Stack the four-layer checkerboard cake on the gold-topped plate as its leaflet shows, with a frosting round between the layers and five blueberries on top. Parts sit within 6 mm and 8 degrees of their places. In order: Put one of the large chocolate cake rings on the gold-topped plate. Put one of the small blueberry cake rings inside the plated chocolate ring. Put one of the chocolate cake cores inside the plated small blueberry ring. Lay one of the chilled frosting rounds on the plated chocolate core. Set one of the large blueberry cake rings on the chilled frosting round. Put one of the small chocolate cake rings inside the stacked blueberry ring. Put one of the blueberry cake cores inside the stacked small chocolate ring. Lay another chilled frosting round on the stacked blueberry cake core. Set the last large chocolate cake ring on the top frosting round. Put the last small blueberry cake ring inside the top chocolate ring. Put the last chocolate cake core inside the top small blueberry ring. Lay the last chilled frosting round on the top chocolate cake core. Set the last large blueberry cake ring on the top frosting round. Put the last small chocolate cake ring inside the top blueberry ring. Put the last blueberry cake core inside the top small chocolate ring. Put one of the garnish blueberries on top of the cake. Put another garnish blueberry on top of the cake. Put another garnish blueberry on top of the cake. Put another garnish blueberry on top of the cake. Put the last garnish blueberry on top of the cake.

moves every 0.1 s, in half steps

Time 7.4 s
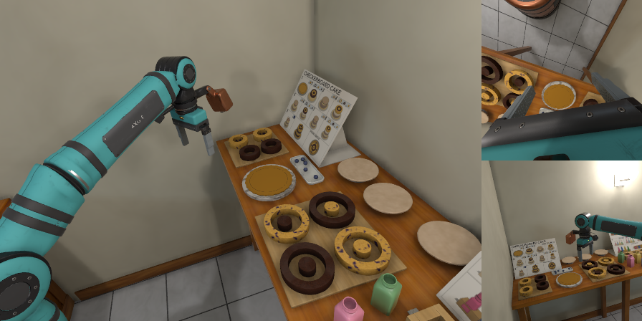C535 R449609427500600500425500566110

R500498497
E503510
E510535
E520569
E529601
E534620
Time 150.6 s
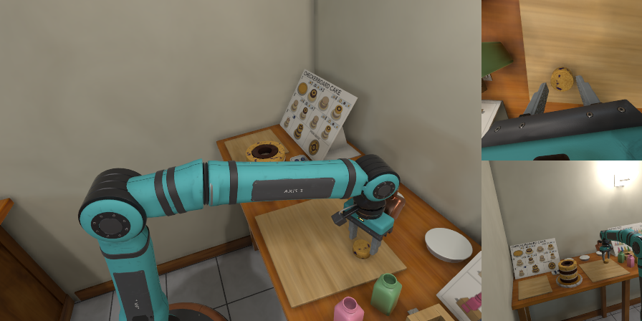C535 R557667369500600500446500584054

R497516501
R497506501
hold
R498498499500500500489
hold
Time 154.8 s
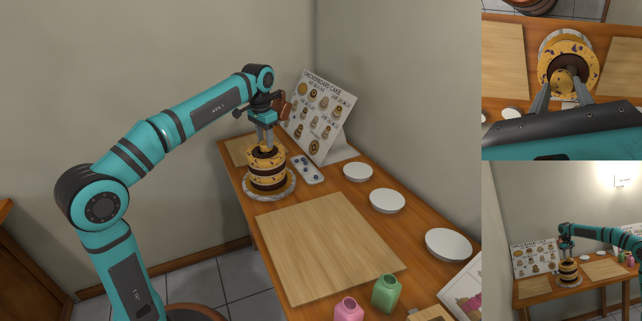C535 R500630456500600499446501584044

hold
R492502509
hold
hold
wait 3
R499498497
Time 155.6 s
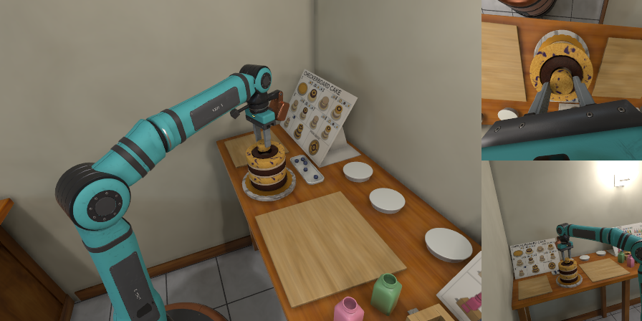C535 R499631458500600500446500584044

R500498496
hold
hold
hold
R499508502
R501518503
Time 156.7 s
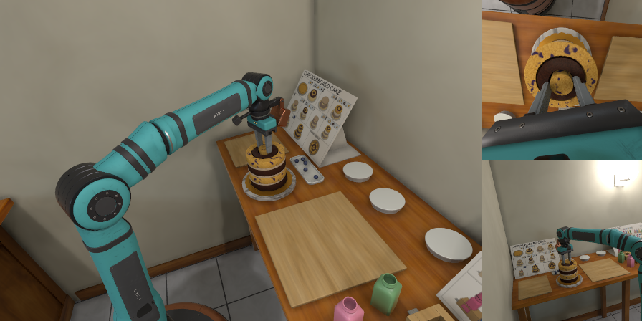C535 R499637459500600500446500584044

R498504499500500500508
hold
R499500497
hold
hold
hold
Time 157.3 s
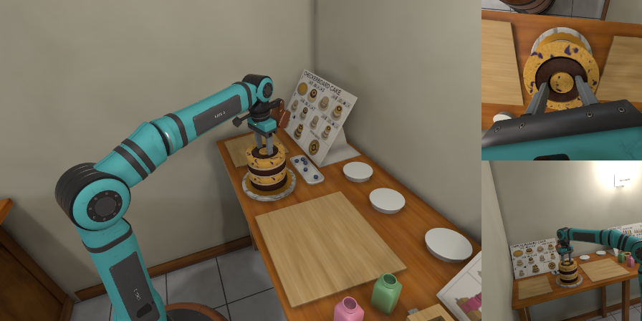C535 R500638459500600500446500584052

R509482501500506500500
R523466505500514500500
R551456513500526500500
R571458521500536500473
R584470525500540500500
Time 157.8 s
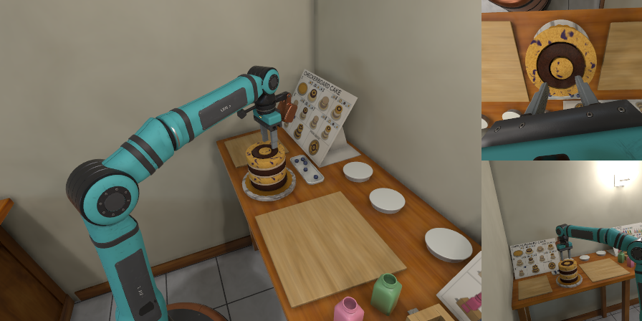C535 R507632460500600500458500591046

R586484525500540500500
R582504521500538500500
R579520522501538498500
R577542522501542498500
R571560521500544498500
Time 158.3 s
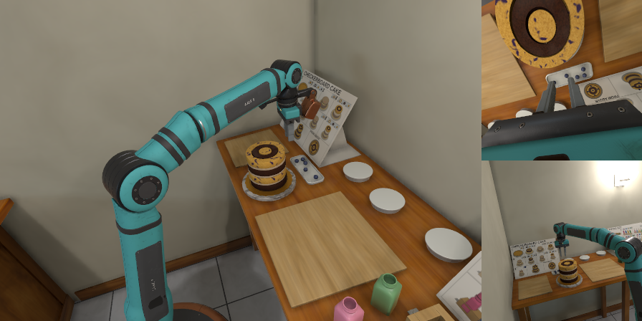C535 R525634466500600500486500599025

R562580519500546500500
R551592513500546500500
R536598510500548500500
R525602508500546500500
R515598506502542498500
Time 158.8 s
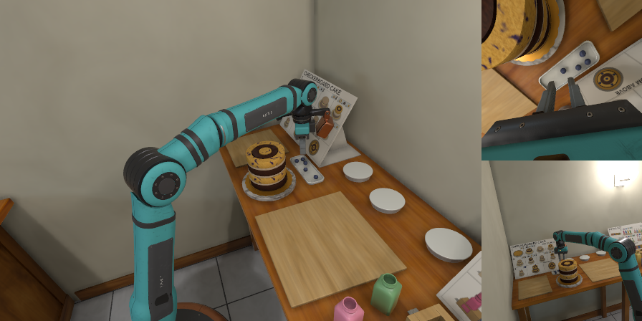C535 R536654469500600500521500598025

R509592502502534498500
R504570501499524498500
R500546500500514500500
R500522500
R497508499
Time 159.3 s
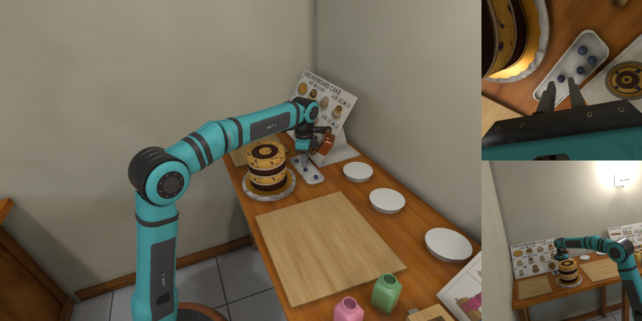C535 R537668470500600500538500592025

hold
hold
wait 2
R499508498
R498520496
R498526496
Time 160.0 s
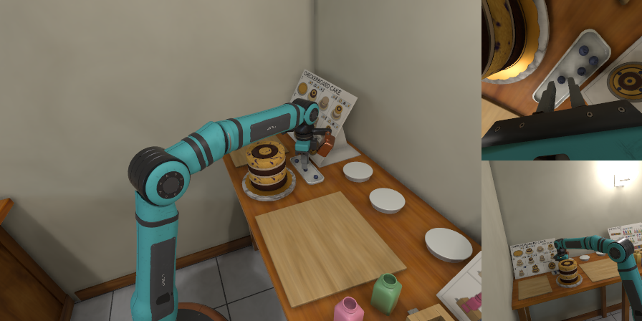C535 R537670469500600500538500592025

R499524498
R499514498
hold
R497500499
R498498501500500500488
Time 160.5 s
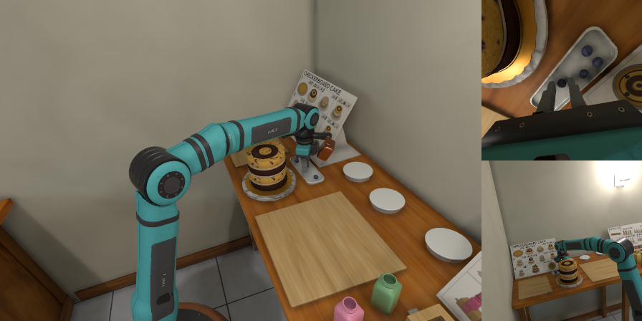C535 R537674469500600500538500592025

hold
hold
hold
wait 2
R497480499
R497456499
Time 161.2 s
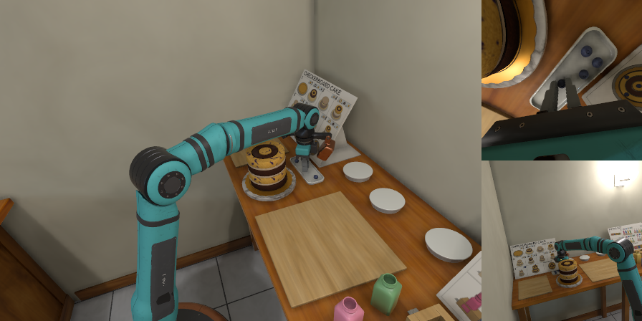C535 R537674469500600500538500592016

R495420498
R490392496
R480374493
R468366491
R452370488
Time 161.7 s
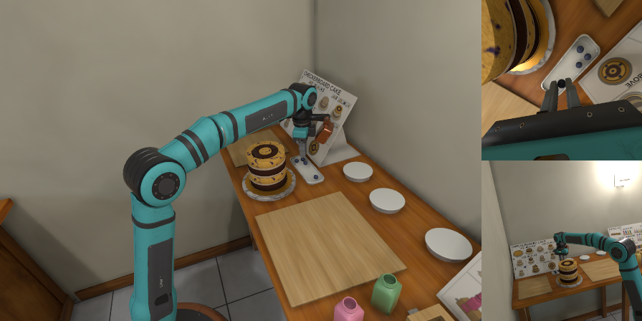C535 R535652469500600500538500592016

R437378483
R417394478
R402408473
R387432469500500500500
R378452466
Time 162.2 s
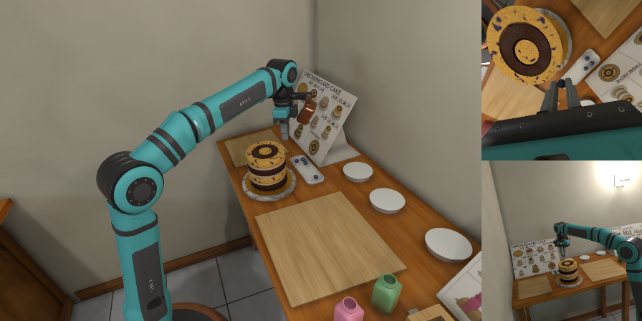C535 R517630464500600500538500592016

R371474465
R369494466
R378514466
R392528469
R421536477
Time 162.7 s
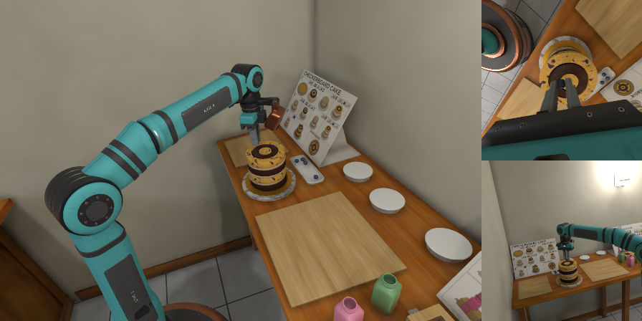C535 R491630457501600500538500592016

R451536486
R477530492
R492522497
R497512497
R497504499500500500509
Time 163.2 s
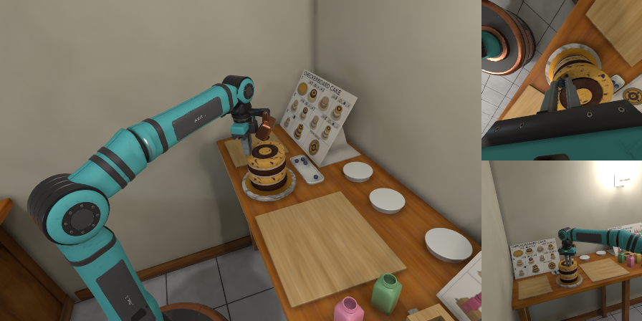C535 R485636455500600500538500592016

hold
R499498498
hold
hold
hold
R499484498
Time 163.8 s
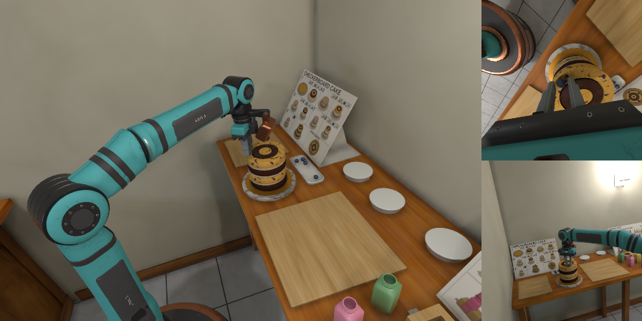C535 R485636455500600500538500592025

R502468499
R521450498500498500500
R545444499498496501500
R582458501496494502500
R610480501494492502500
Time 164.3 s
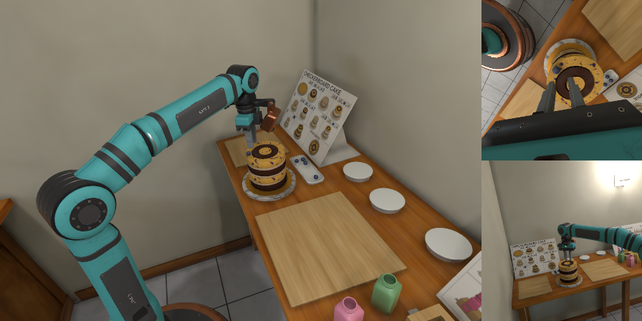C535 R491628455500600499536501593025

R627506502494492500500
R633526501494492500500
R628542502494492500500
R625554501494492502500
R614564500494492502500
